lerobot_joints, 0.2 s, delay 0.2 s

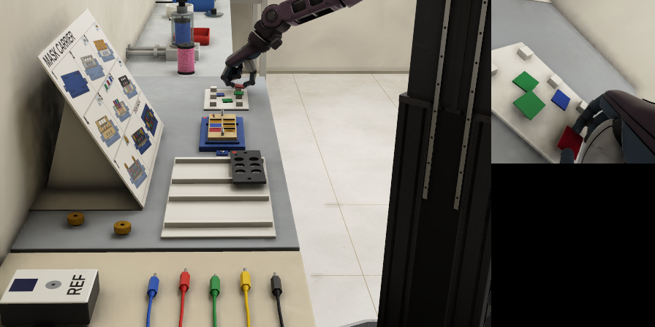R joints -54 20 55 77 83 -33 -39, 3 -569 16, 0 0 -100, 73 -68 0, 11, tips 14 22 91, 15 54 91, 5 36 56, -8 34 51, -18 34 45. Torso joints 833. Base. Camera 1250 627 522, -67 -63 -38, -69 73 1
{"j1.pos": -54.0, "j2.pos": 20.0, "j3.pos": 55.4, "j4.pos": 77.1, "j5.pos": 83.3, "j6.pos": -33.4, "j7.pos": -39.1, "grip.pos": 14, "thumb_x.pos": 14.2, "thumb_y.pos": 21.8, "thumb_z.pos": 90.9, "index_x.pos": 14.6, "index_y.pos": 54.3, "index_z.pos": 91.5, "middle_x.pos": 5.3, "middle_y.pos": 36.5, "middle_z.pos": 56.4, "ring_x.pos": -8.5, "ring_y.pos": 33.8, "ring_z.pos": 50.6, "little_x.pos": -18.3, "little_y.pos": 34.1, "little_z.pos": 45.4, "t1.pos": 833.4, "forward.pos": 0.0, "left.pos": 0.0, "turn_left.pos": 0.0}

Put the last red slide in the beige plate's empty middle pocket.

{"j1.pos": -52.2, "j2.pos": 14.8, "j3.pos": 59.5, "j4.pos": 91.8, "j5.pos": 64.0, "j6.pos": -41.9, "j7.pos": -21.2, "grip.pos": 9, "thumb_x.pos": 14.8, "thumb_y.pos": 24.7, "thumb_z.pos": 89.7, "index_x.pos": 15.5, "index_y.pos": 50.6, "index_z.pos": 90.6, "middle_x.pos": 5.3, "middle_y.pos": 37.5, "middle_z.pos": 55.4, "ring_x.pos": -8.5, "ring_y.pos": 34.8, "ring_z.pos": 49.6, "little_x.pos": -18.0, "little_y.pos": 34.2, "little_z.pos": 45.1, "t1.pos": 833.5, "forward.pos": -0.1, "left.pos": -0.1, "turn_left.pos": 0.0}
